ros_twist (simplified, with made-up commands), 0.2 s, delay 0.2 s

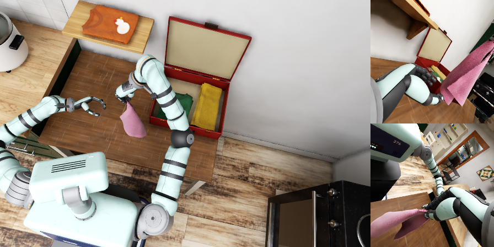R 478 5 1177, 4 3 -100, -50 86 1, 0, tips 12 32 105, 19 43 106, 4 39 104. L 484 147 986, -29 -93 -22, -96 29 0, 31, tips 12 -17 105, 18 -61 105, 4 -62 105. Base. Camera 75 -221 2036, 40 -2 -92, 23 -96 12

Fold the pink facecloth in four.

right_twist: {linear: {x: 0.000, y: 0.000, z: 0.000}, angular: {x: 0.00, y: 0.00, z: 0.00}}
right_gripper: {position: 0.000}
right_thumb: {thumb_x: 0.000, thumb_y: 0.000, thumb_z: 0.000}
right_index: {index_x: 0.000, index_y: 0.000, index_z: 0.000}
right_middle: {middle_x: 0.000, middle_y: 0.000, middle_z: 0.000}
left_twist: {linear: {x: 0.044, y: -0.035, z: -0.001}, angular: {x: 0.19, y: -0.03, z: -0.34}}
left_gripper: {position: 0.028}
left_thumb: {thumb_x: 0.005, thumb_y: -0.026, thumb_z: -0.005}
left_index: {index_x: -0.002, index_y: 0.015, index_z: 0.000}
left_middle: {middle_x: 0.000, middle_y: 0.001, middle_z: 0.000}
cmd_vel: {linear: {x: 0.000, y: 0.000}, angular: {z: 0.00}}
